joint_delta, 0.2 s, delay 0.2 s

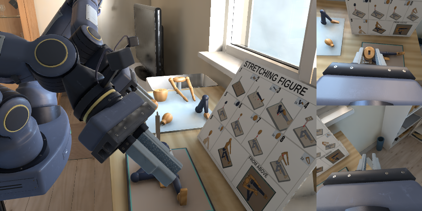R joints 130 33 112 113 91 -37 51, 393 -568 229, 65 -45 -61, -58 -82 -1, 17. L joints -39 55 38 88 94 -75 101, 429 -202 187, 69 -4 -72, -6 -100 0, 35. Torso joints 415. Base. Camera 317 -891 462, 18 91 -38, 98 -20 -2

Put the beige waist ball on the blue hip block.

L511524483488480523499491 B500500500
